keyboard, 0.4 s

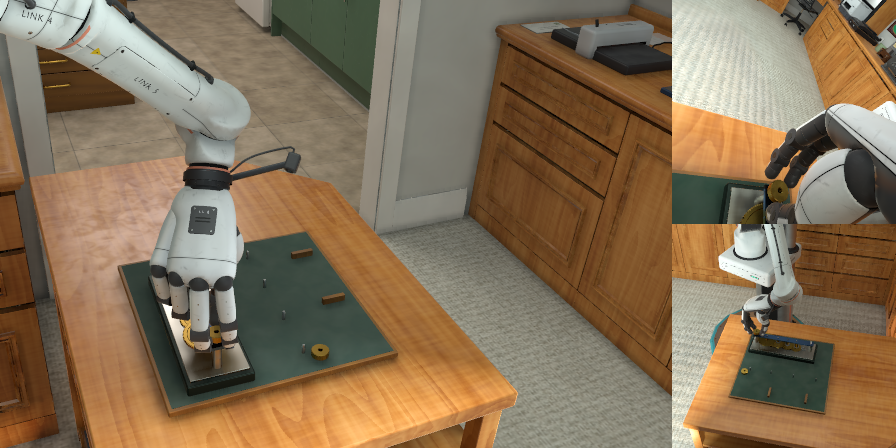R -119 684 806, 0 100 0, -1 0 -100, 25, tips 17 42 177, 40 86 178, 8 90 178, -14 59 84, -31 58 76. Base. Camera 792, 4 53 85, 100 -7 0

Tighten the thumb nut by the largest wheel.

> x15 thumb 0 11 -1 index -3 -8 -1 middle 4 -5 -1 ring 0 -1 1 little 0 0 3
